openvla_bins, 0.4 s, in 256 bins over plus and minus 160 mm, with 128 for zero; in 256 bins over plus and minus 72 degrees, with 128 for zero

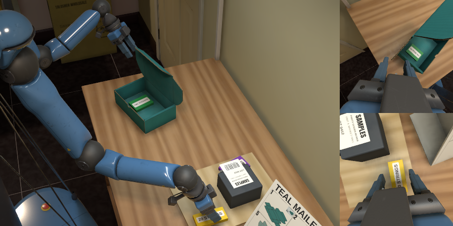R 140 321 1499, 42 57 71, 30 65 -70, 68. L -166 -266 1945, 52 74 42, -37 64 -67, 44. Base. Camera 1331, -2 -73 -69

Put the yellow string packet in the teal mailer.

130 147 148 128 128 128 184 128 128 128 128 128 128 119 128 128 128
